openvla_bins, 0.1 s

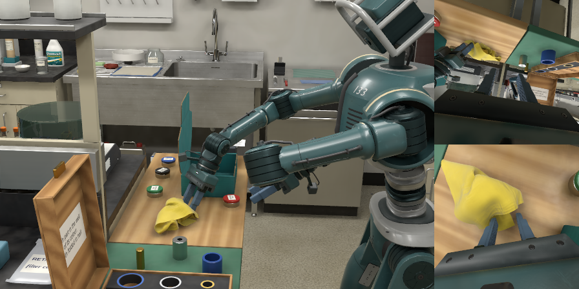R -88 188 1722, -43 90 7, -47 -29 83, 40. L 101 133 1506, -82 54 20, -2 33 -94, 45. Base. Camera 760, 1 -94 -33

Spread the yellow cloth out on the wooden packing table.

127 129 128 128 128 128 93 128 128 128 128 128 128 104 128 128 128
